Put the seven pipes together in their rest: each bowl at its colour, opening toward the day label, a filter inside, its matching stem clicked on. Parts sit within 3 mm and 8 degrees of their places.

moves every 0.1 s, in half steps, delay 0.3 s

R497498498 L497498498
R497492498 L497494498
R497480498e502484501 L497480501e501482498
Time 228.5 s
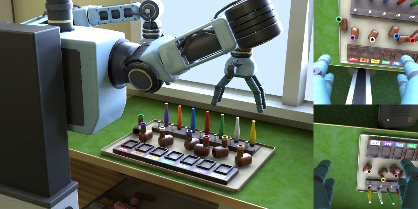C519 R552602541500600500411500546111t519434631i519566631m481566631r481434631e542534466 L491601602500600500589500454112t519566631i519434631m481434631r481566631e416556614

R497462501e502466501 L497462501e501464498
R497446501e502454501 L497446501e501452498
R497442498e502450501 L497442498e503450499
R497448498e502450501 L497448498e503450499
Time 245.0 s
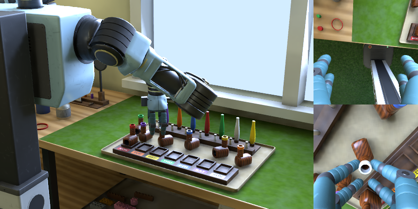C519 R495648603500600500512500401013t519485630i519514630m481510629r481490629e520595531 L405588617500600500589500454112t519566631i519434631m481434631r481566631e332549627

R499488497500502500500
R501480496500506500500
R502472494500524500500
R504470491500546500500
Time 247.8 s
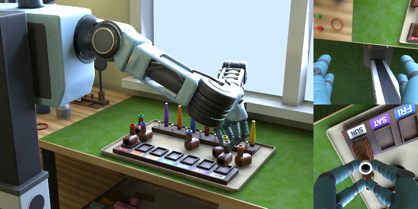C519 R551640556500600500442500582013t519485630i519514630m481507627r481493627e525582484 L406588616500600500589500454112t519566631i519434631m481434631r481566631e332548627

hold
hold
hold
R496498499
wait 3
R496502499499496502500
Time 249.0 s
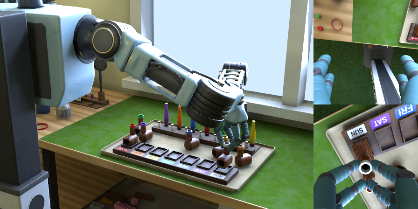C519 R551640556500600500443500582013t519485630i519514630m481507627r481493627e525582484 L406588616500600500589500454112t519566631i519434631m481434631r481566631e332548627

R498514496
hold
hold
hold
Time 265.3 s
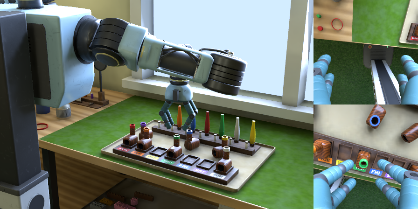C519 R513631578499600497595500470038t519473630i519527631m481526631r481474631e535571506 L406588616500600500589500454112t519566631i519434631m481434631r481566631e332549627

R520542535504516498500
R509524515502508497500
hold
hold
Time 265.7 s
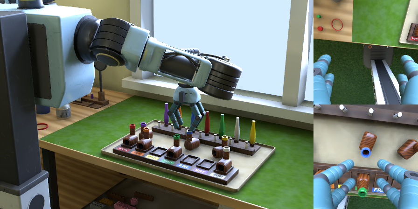C519 R519638590499600499589500455038t519473631i519527631m481527631r481473631e534577515 L406588617500600500589500454112t519566631i519434631m481434631r481566631e332549627

hold
R500514500502496501500t500507499i500495500m500495500r500505500
R500528500502492501500t500513499i500489500m500488500r500511500
R498536499i500488500r500511500
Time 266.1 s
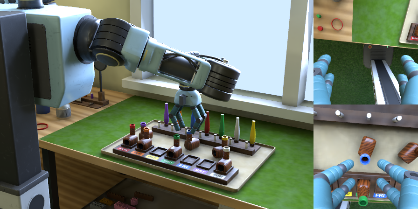C519 R520641592500600499588500453038t519473631i519527631m481527631r481473631e533579517 L406588616500600500589500454112t519566631i519434631m481434631r481566631e332549627

R498534499t500501500i500497500m500497500r500503500
R498524499t500503499i500494498m500494498r500506498
R499514497t500507498i500490497m500490497r500510497
Rt500509497i500488496m500488496r500512496
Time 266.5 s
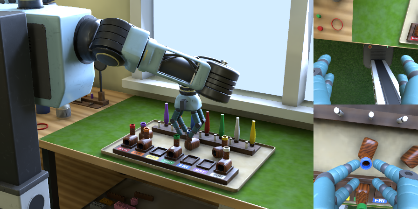C519 R520645592500600500590500456018t519484631i519518631m481518631r481482631e533580517 L406588616500600500589500454112t519566631i519434631m481434631r481566631e332549627

Rt500507498
Rt500507498i500489496m500495498
hold
hold
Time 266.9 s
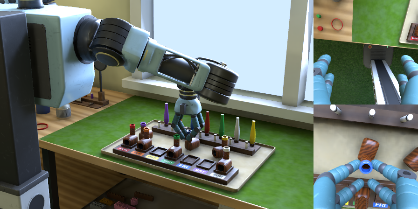C519 R520648592500600500590500456013t519486630i519515630m481511629r481489628e532581517 L406588616500600500589500454112t519566631i519434631m481434631r481566631e332549627

R498486499r500502500
R498474496500502500500
R496466495500518500500
R494466491500540500500
R491470489500566500500
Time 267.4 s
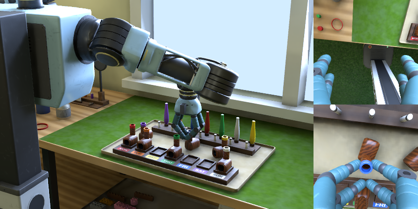C519 R520648592500600500590500456013t519486630i519515630m481507627r481493627e532581517 L406588616500600500589500454112t519566631i519434631m481434631r481566631e332549627

R489472483500584500500
R489478481498594499500
R490482479500598500500
R492488480500600500500
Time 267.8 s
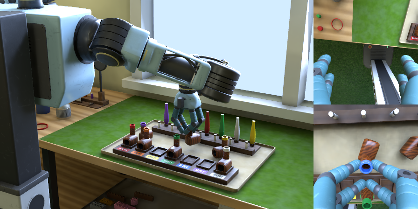C519 R520642591500600500579501439013t519486630i519515630m481507627r481493628e533579515 L406588616500600500589500454112t519566631i519434631m481434631r481566631e332549627

R494492480500600500500
R497494479500600500500
R499496480500600500500
R503498478500600500500
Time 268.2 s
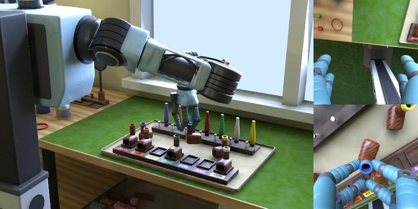C519 R518639587500600501532501405013t519486630i519515630m481507627r481493628e533579512 L406588616500600500589500454112t519566631i519434631m481434631r481566631e332549627

R504498479499600502500
R507500476499600502500
R509500475500600500500
R510502473500600500500
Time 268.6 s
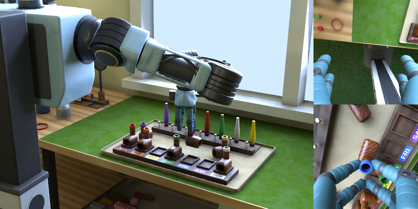C519 R518638584500600501473501404013t519486630i519515630m481507627r481493628e533578509 L406588616500600500589500454112t519566631i519434631m481434631r481566631e332549627

R512502474500600500500
R513504473500600500500
R513504473498598499500
R512504474498590499500
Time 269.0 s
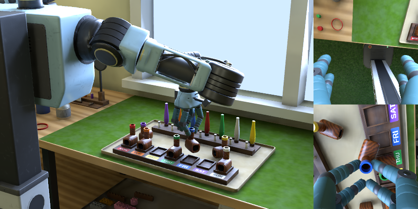C519 R520638580500600500423500437013t519486630i519515630m481507627r481493628e533577505 L406588616500600500589500454112t519566631i519434631m481434631r481566631e332549627

R512502479500576500500
R508504484500556500500
R505504489500536500500
hold
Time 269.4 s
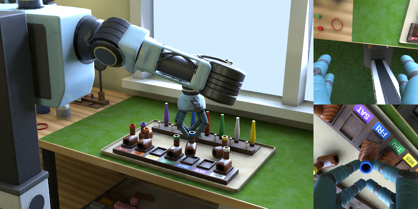C519 R522639576500600500401500484013t519486630i519515630m481507627r481493628e533575500 L406588616500600500589500454112t519566631i519434631m481434631r481566631e332549627

hold
R498498499500502500500
hold
hold
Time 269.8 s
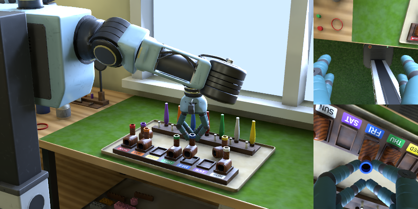C519 R523640573500600500401500517013t519486630i519515630m481507627r481493628e533574498 L406588616500600500589500454112t519566631i519434631m481434631r481566631e332549627

R501502496496506499500
R503508495494510498500
R502512497494510498500
R501516498
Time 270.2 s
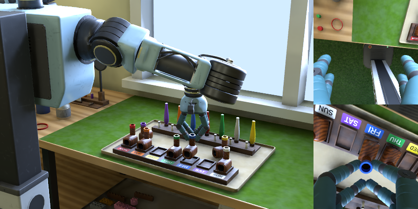C519 R523640574500600500402500518013t519486630i519515630m481507627r481493628e533574498 L406588616500600500589500454112t519566631i519434631m481434631r481566631e332549627

R498516499
R497514498
hold
hold
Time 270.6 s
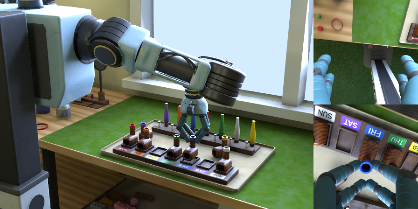C519 R524642573501600497403502523013t519486630i519515630m481507627r481493628e533576500 L406588616500600500589500454112t519566631i519434631m481434631r481566631e332549627

R498500499
hold
hold
R498498499t500503499i500494498m500499500r500501500
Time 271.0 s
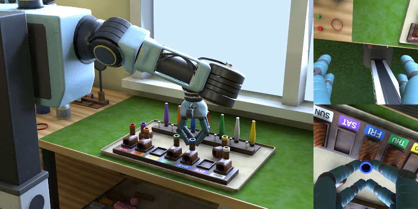C519 R524644573501600496403502523013t519486630i519515630m481507627r481493628e533577500 L406588616500600500589500454112t519566631i519434631m481434631r481566631e332549627

R498496499t500499500i500501500m500499500r500499500
Rt500498500i500502500m500502500r500498500
R498494499t500496500i500504500m500504500r500496500
R498484499t500489500i500511500m500513501r500487501
R498466499t500488500i500512500m500516502r500484502
R500434500500502500500t500492501i500508501m500514503r500485503
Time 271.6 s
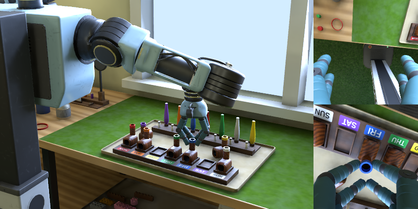C519 R524644573501600496403502523017t519484630i519517630m481508628r481492628e533577500 L406588616500600500589500454112t519566631i519434631m481434631r481566631e332549627

R503404502m500510502r500490502
R507380507500506500500
R514366512500510500500
R521360519500516500500m500502501
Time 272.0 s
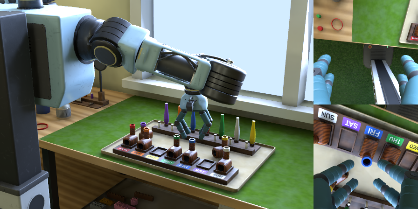C519 R524636573501600497403502524038t519473631i519528631m481523630r481477630e533575499 L406588616500600500589500454112t519566631i519434631m481434631r481566631e332549627

R531360523500520500500
R545368527500526500500e511474548
R558384531502532501500t500499500r500499500e513458549
R570422532503538499500e510462543
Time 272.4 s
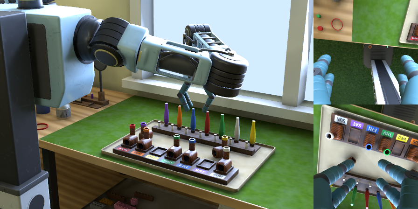C519 R526617575501600497404502529039t519473631i519528631m481526631r481474631e535570501 L406588616500600500589500454112t519566631i519434631m481434631r481566631e332549627

R577466529503540499500e506474530
R577522525503540499500e503486514
R573570520504540498500e499504504
R562606515504534498500
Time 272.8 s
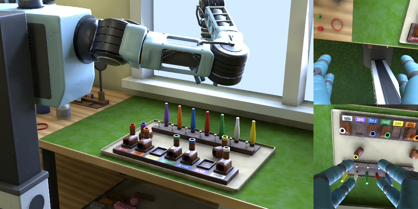C519 R536596581500600498411501545039t519472631i519528631m481527631r481473631e537565509 L406588616500600500589500454112t519566631i519434631m481434631r481566631e332549627

R549628509504528498500
R534638506504522498500
R522642503501516498500
R512630500501510498500
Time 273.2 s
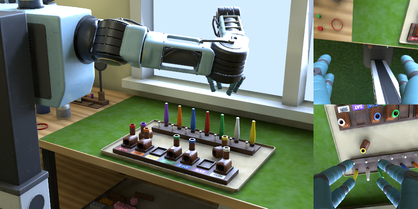C519 R550608585499600499425500566040t519472631i519528631m481527631r481473631e537565511 L406588616500600500589500454112t519566631i519434631m481434631r481566631e331549627

R506612499
R500584500
R498556499
R497530498
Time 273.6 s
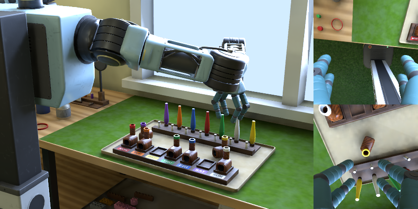C519 R554631586499600500432500573040t519472631i519528631m481527631r481473631e536571512 L406588616500600500589500454112t519566631i519434631m481434631r481566631e331549627

hold
hold
hold
hold
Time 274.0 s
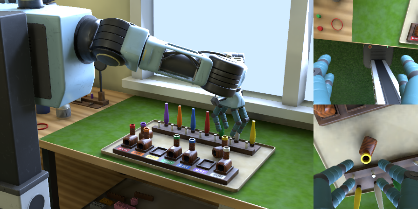C519 R554640586500600500432500573040t519472631i519528631m481527631r481473631e535574513 L406588616500600500589500454112t519566631i519434631m481434631r481566631e331549627

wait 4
R496512499500496500500t500512500i500488500m500488500r500511501
R494526498500494500500t500513500
R494534498500494500500t500512500i500487500m500488500r500512500
R497534498t500504498i500494498m500494498r500505498
R498524499t500506497i500490496m500490496r500510496
